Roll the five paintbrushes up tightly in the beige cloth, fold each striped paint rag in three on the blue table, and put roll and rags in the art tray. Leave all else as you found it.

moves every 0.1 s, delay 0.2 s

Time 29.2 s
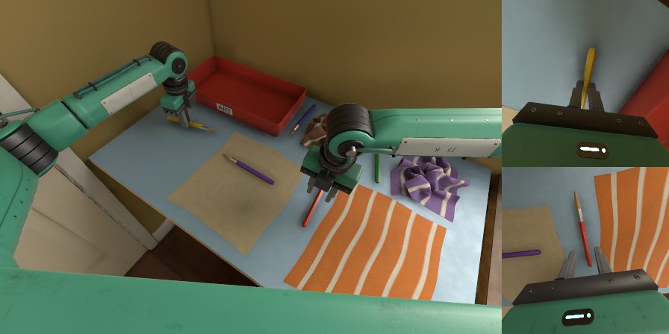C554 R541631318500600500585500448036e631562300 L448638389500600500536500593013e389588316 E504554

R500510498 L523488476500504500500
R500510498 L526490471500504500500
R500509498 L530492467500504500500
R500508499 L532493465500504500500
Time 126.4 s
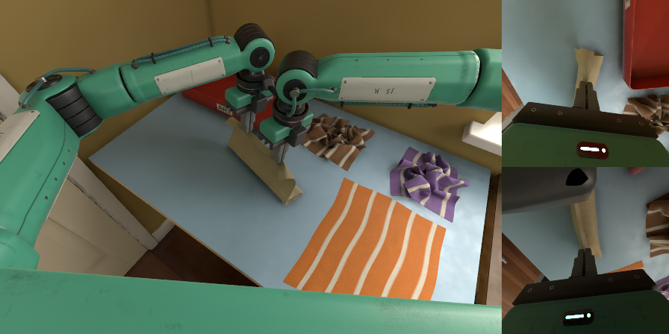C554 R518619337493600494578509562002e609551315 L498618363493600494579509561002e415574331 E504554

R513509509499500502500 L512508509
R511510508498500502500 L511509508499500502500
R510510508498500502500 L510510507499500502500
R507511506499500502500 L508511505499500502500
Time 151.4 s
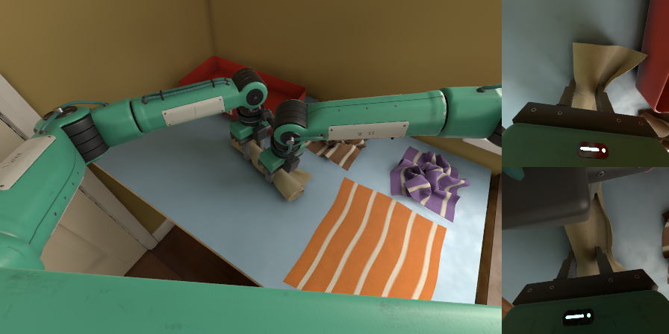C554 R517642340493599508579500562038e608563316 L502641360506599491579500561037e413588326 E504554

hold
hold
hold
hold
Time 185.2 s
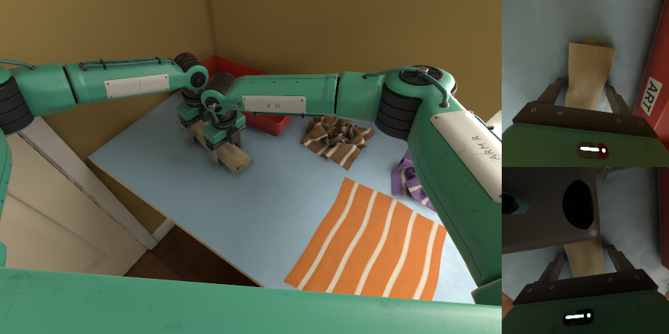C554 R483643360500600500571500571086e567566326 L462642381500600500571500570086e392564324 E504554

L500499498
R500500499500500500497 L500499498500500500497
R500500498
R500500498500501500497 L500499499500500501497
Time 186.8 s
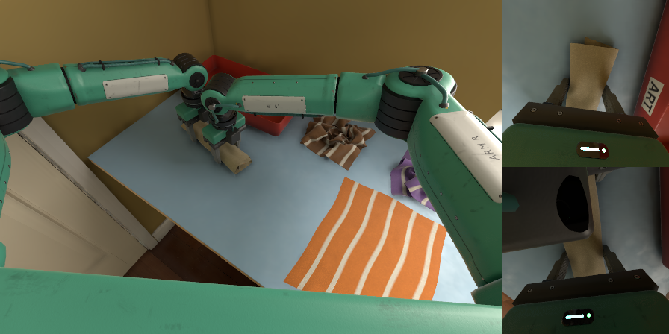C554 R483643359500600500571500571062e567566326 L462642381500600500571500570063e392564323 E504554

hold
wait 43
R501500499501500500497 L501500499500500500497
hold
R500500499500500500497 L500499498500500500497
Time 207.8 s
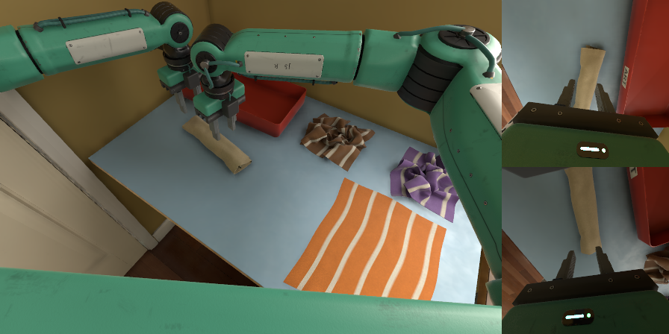C554 R483616355500600500571500570040e571551326 L458614381500600500571500570041e386551321 E504554

B493501480
B488502464
B484503451
B480503440
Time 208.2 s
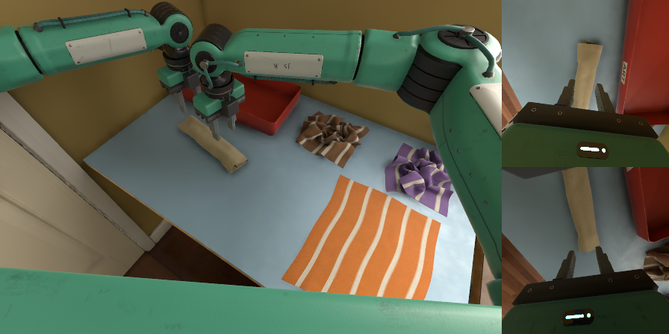C555 R483616355500600500571500571040e570551327 L458615380501600500571500570041e386551319 E504554

B477504431
B475504426
B475504424
B476504425
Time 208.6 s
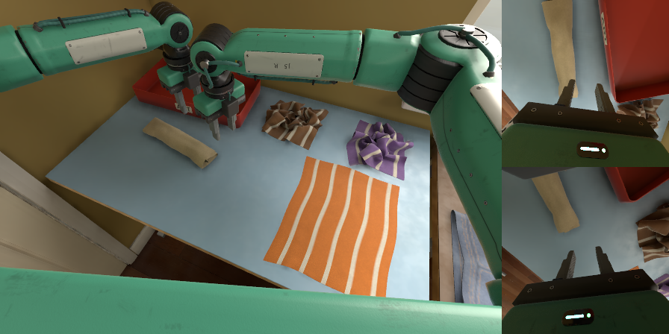C555 R483616355500600500571500571040e568551329 L458614381500600500571500570041e384551319 E504554

B477504430
B479504438
B483503448
B487502460
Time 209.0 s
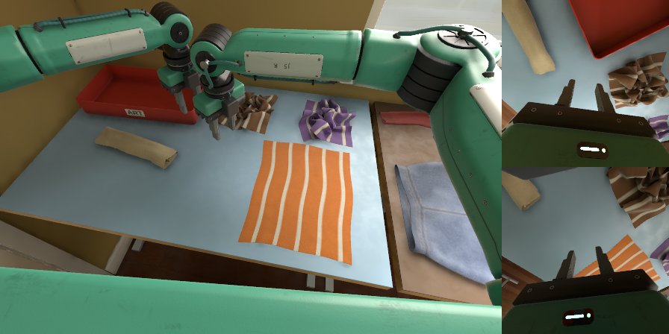C554 R483616355500600500571500571040e570551326 L458614381500600500571500570041e386551321 E504554

B492501475
hold
hold
hold
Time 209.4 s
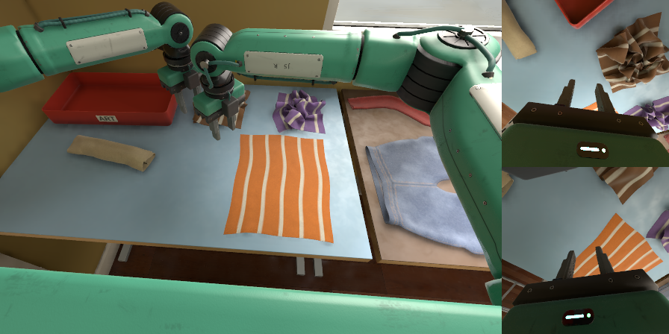C554 R483616356500600500571500571040e570551327 L458614381500600500571500570041e386551321 E504554

hold
hold
R508499499500508500500 L504499498500498500500
R515500501500516500500 L506501499500495500500
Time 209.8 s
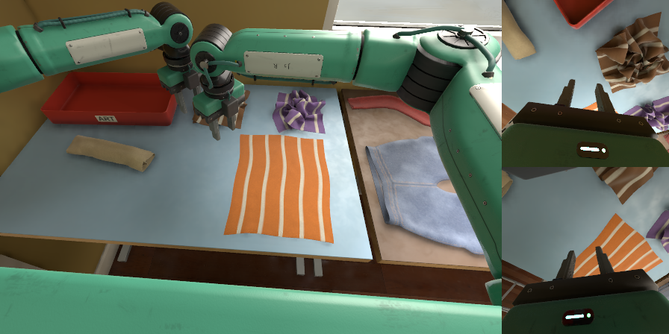C554 R483616355500600500571500571040e571551326 L458615381500600500571500570041e387551321 E504554

R520500502500520500500 L509502499500494500500
R521500502500520500497 L510502499500494500497
R520500501500519500500 L510502498500494500500
R520500502500519500500 L511502498500494500500
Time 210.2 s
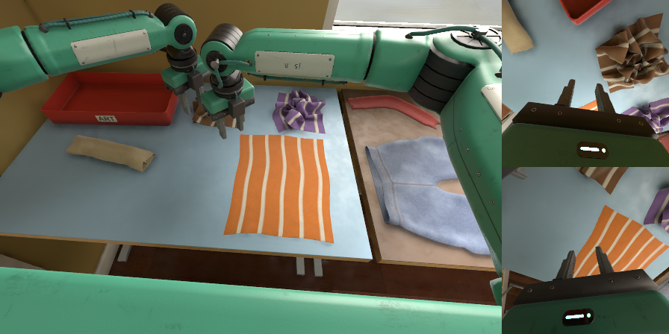C554 R489616356500600500585500553040e575551326 L460615381500600500567500575041e388552321 E504554

R521500502500520500500 L512502498500494500500
R522500502500520501500 L513502498500494500497
R523500502500520501500 L514502498501494501500
R523500502500519500496 L515503498501495501500
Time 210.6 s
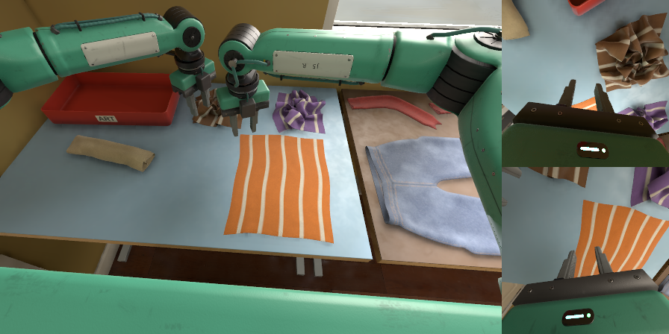C554 R498616357500600500597500524037e584551324 L465617380501600500559500581035e391553323 E504554

R524501503500519500500 L515503498500495500500
R524501504500519500500 L514503498500494500497
R524501504500520500500 L515503497500494500500
R525500504500520500497 L516503497500494500500e514501506
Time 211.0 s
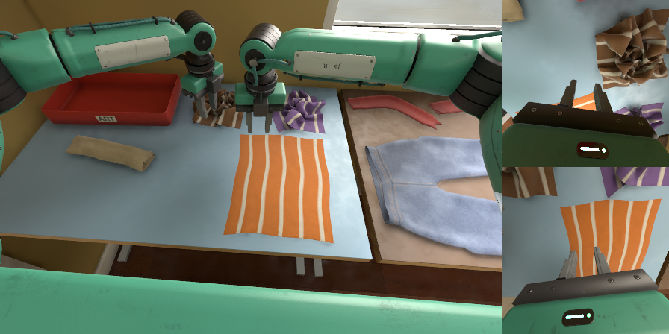C554 R507617359499600500600501500033e590551323 L470618380500600500553500585032e394554325 E504554

R526500504500519500500 L516504497500494500500e514501506
R526501504500519500500 L517504497501494500497e514502506
R526502505500520500500 L516504497500494500500e514504506
R526501506500520500497 L517504497500494500500e515504506
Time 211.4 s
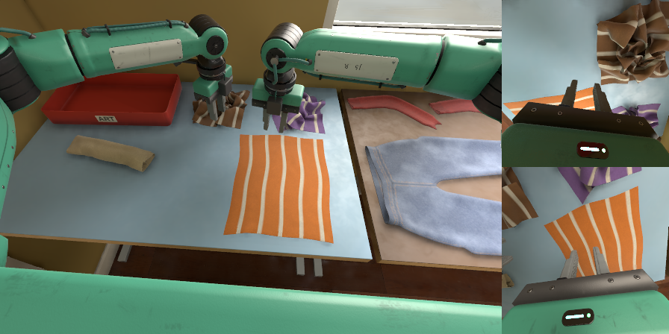C554 R517618361500600500596500472030e598551320 L477620379500600500545500589029e399554327 E504554

R527502506500519500500 L516505497500494500500e514503505
R527502507500519500500 L516506497500495500497e515506505
R526503507501519500500 L515506497500494500500e513506504
R525504507501520500497 L514507497500494500500
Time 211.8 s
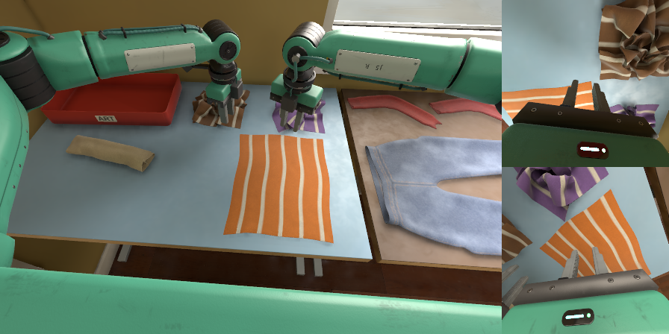C554 R528619364500600500584500446027e606552317 L483622378500600500537500593026e404555329 E504554

R525505507500520500500 L512507497501494500500
R524506507500519500500 L511507497501495500500
R521507506500519500500 L510508497500495500500
R520508506500519500500 L509509498500494500500
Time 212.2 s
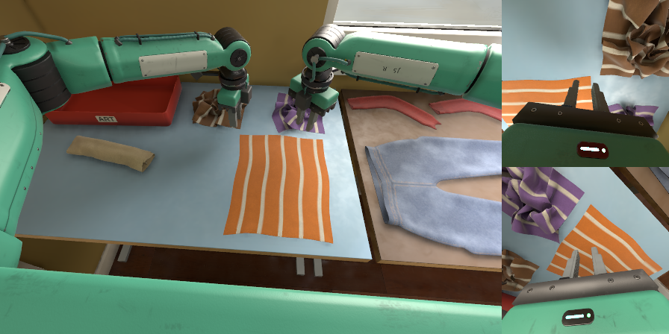C554 R538621367499600500565500424024e612553313 L489626378500600500529500596026e409557331 E504554

R517509506500520500500 L507510498500494500500
R515511505500520500500 L506509498500494500500
R512513505500519500500 L505509499500494500500
R510515504500519500500 L505509499500494500500
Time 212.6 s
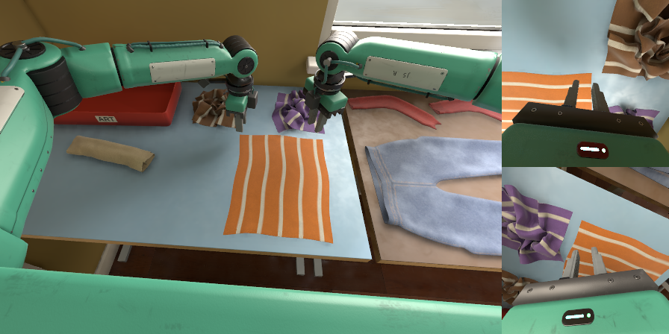C554 R546625370499600500541500409024e616555311 L492630377500600500522500598026e412559332 E504554

R507516503500520500500 L504509499500494500500
R506517503501520500500 L503509499501494500500
R504518502501519500500e498507501 L502508499501494500500
R503517501500518500500 L502506498500495499500e504502501
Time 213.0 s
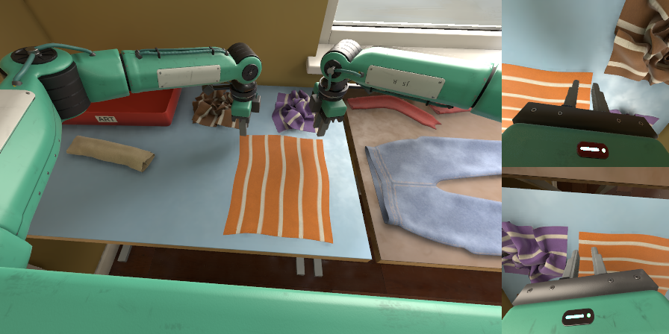C554 R551633372499600500510500401024e618559310 L495635377499600500512500599026e415563332 E504554

R501510501500511500500 L501503499500497499500e504502501
R500503500500504500500 Le502502500
hold
hold
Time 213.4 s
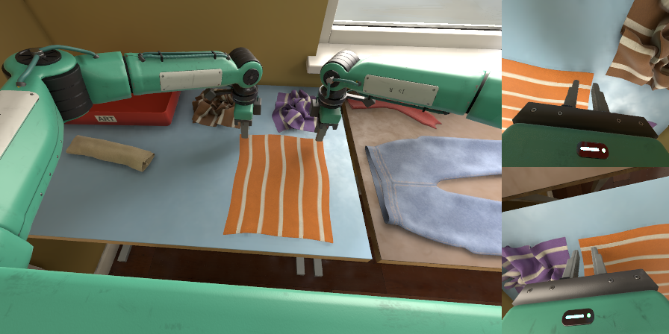C555 R551638372499600500493500400024e617560310 L495637377500600500507500600026e415563332 E504554

hold
hold
R499499499 L499499499
R499498499 L498499499
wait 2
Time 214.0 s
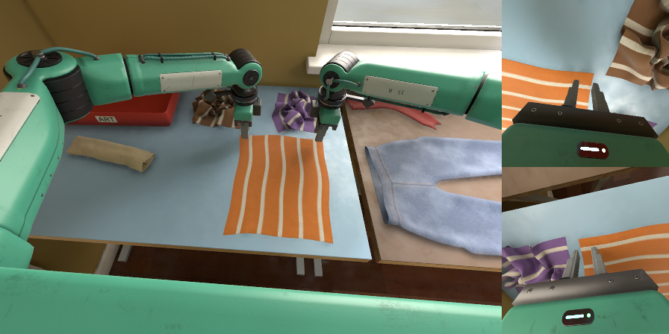C554 R551638372499600500493500400024e617561310 L495637377500600500507500600026e415563332 E504554

R499499499
hold
R499502498 L500502499
R500507497 L500506498
R500511496 L500509498
R500512495 L499510498
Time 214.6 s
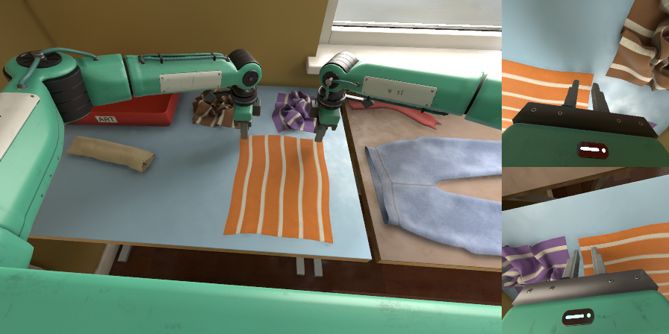C554 R551639372499600500494500400024e617561310 L495638377500600500507500600026e415564332 E504554

R499509496 L499509498
R499506498 L500506498
R499503499 L500503499
R500503499 L500503499
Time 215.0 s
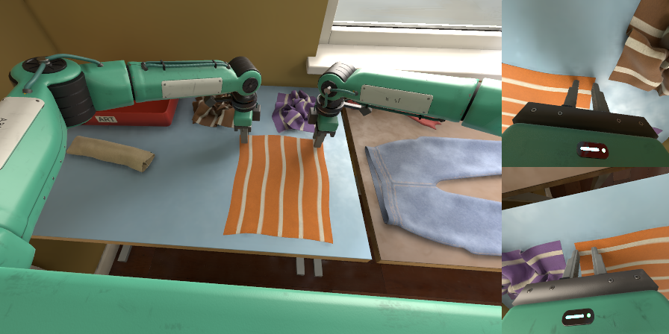C554 R551643371499600500494500400024e617563310 L495642377500600500507500600026e415566332 E504554

R500502499 L499502499
L499502499500500500497
hold
hold
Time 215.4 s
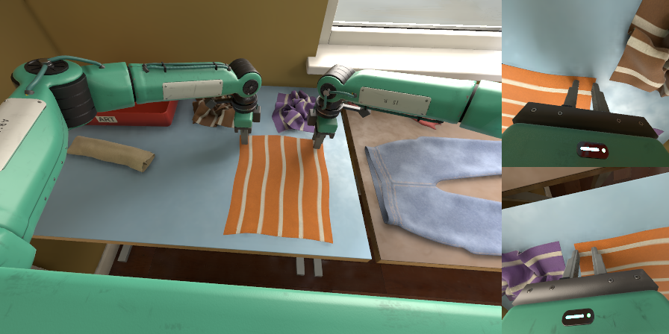C554 R551644371499600500494500400024e617564310 L495643377500600500507500600024e415567332 E504554

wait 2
R500501498500500500494 L499502498500500500495
R500501497 L499501497
R500501497500500500494 L499501496500500500495
R500501496 L499501496
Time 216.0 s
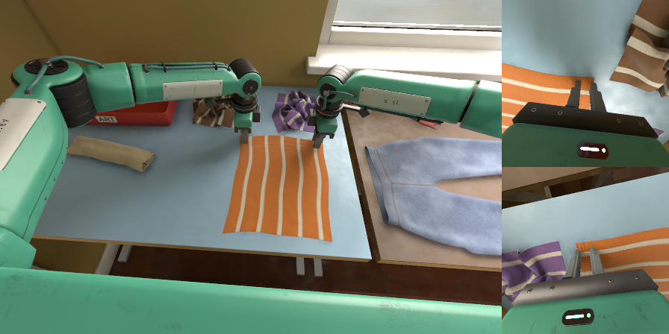C554 R551644371499600500494500400018e617564310 L495643377500600500507500600018e415567332 E504554

R500501496500500500497 L499501496500500501496
R499501496500500500496 L499501496
R499501496500500499497 L500501496500500500497
R500501496 L499501496
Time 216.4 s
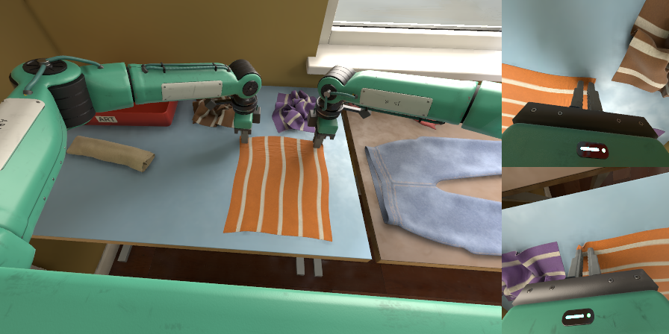C554 R551644370499600500493500400010e617564310 L495643375500600500507500600009e415567332 E504554

R500501496500500500497 L499501496500500500497
R500501496 L499501496
R500501496
R500501496 L499501497
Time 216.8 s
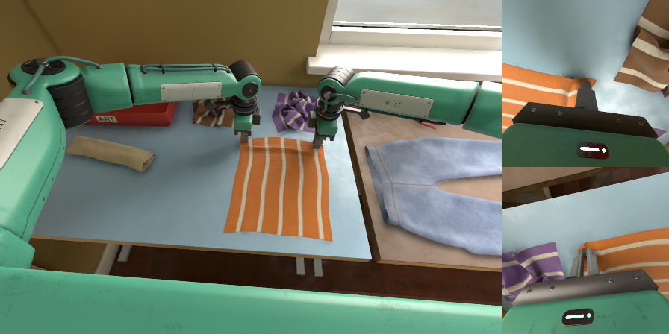C554 R551644369500600500493500400008e618564310 L495643374500600501507499600000e414567332 E504554

L499501496
R500501497 L499501496
R500498496 L499499496
R500494496 L499495496e501497501
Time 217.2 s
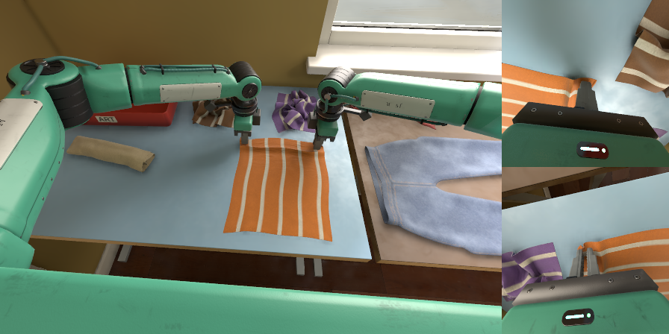C554 R551644368500600500493500400008e618564309 L495643374500600501507499600000e414567332 E504554

R499488495 L499488495e499491501
R499483494500500500497 L499483495
R499487495 L499487496
hold
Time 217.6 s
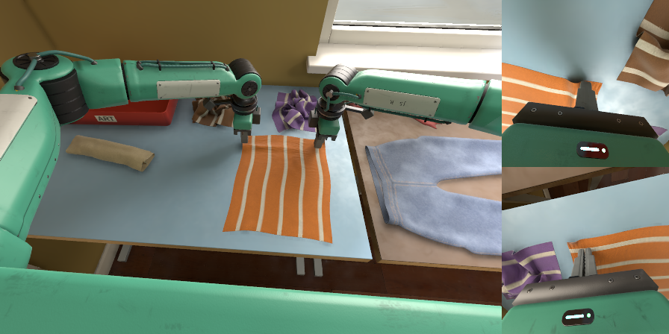C555 R551641366500600500493500400001e619562308 L495639372500600501507499600000e413564331 E504554

L500499499
R500499500500500500511 L500500500500500500511
R500499500 L503500501
R500500501500500500521 L507501503500500500517
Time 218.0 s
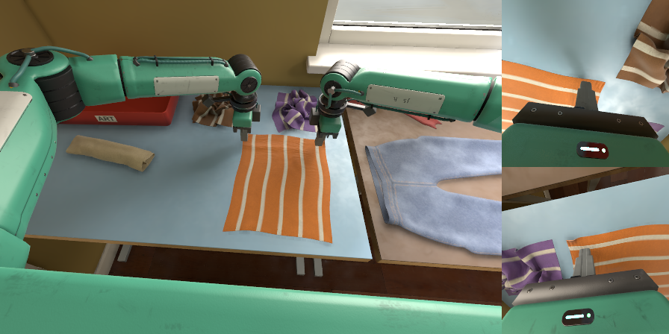C554 R551639366500600500493500400000e620561308 L495637371500600500507500600000e412562331 E504554

R501502502 L510501504
R501503503500500500511 L511502505500500500511
R501502503 L511502505
R500502503 L510502505
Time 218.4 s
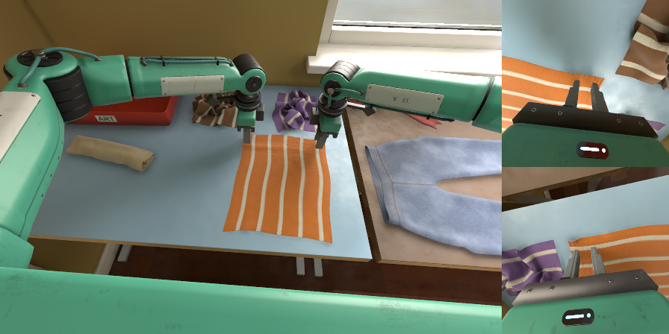C554 R551639367500600500493500400032e620561308 L498638373500600500507500600033e415563332 E504554

R500504502 L506504503
R500507500 L502507501
R500507499 L500507500
R500505499 L500505499
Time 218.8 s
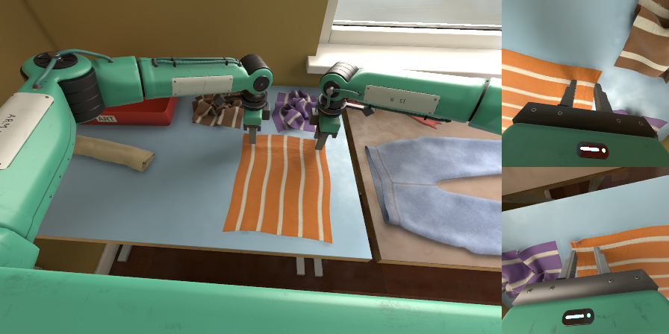C554 R551641368500600500493500400034e619562309 L501640375500600500507500600034e420565333 E504554

R500504499 L500504499
R500504499 L499504499
hold
R500503499500500499494 L499503499499500500494
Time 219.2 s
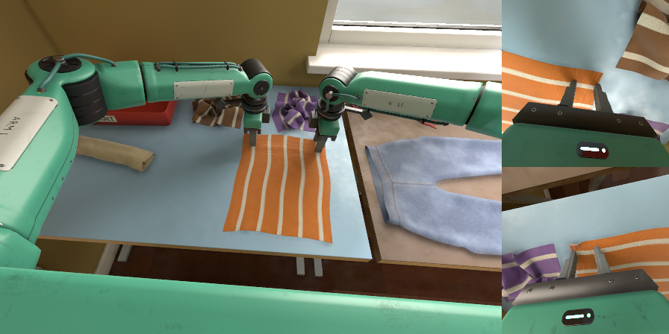C554 R551644368500600500493500400034e619563309 L501642375500600500507500600034e421566333 E504554

hold
R499503498500500500494 L499503497500500500494
R499503497 L499503496
R500503496500500500496 L499503495500500500496
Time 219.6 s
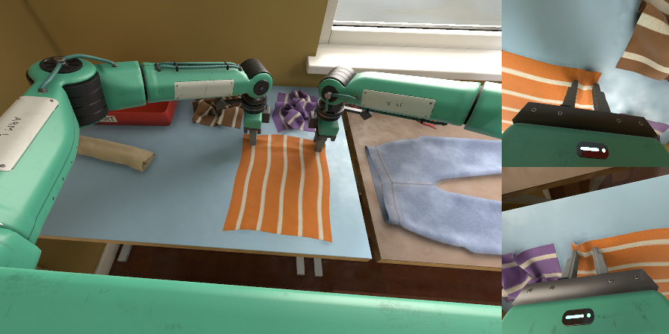C554 R551644368500600500493500400022e618564310 L501642376500600500507500600023e421567333 E504554

R500503495 L499503496499500500500
R500503495500500500495 L499503496499500500494
L499503496
R500503496500500500496 L499503496500500500497
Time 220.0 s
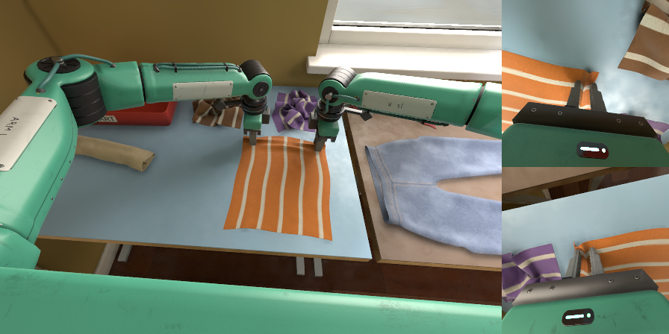C554 R551644367500600500493500400013e619564309 L501642374500600500507500600013e420567333 E504554

R500503495 L499503496
R500503495499500500497 L499503495499500500497
R499503496 L499503495
R499503496500500500497 L499503496499500500497
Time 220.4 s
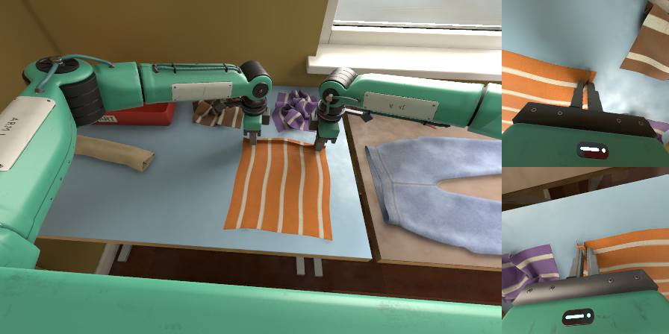C554 R551644366500600500493500400003e620564309 L501642373500600500507500600004e419567333 E504554

R499503495 L498503496
R500503495 L498503496
R500503496499500500504
L499503498500500501500
